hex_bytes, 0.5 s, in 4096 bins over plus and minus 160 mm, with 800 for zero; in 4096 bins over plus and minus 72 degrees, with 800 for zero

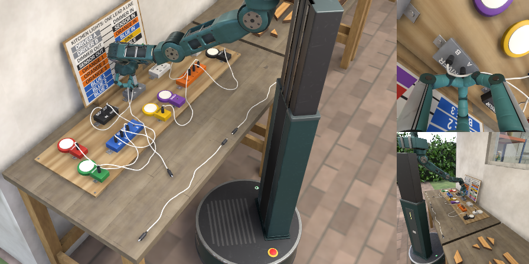R -292 1284 1538, -1 100 1, -26 0 -97, 0, tips 0 -5 135, 5 3 136, -7 4 136. Base. Camera 1346, 1 71 70, 100 -1 0

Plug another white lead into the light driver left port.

7F57FF7F3800800800D318007CC83A82B81F8597CD816863800800800
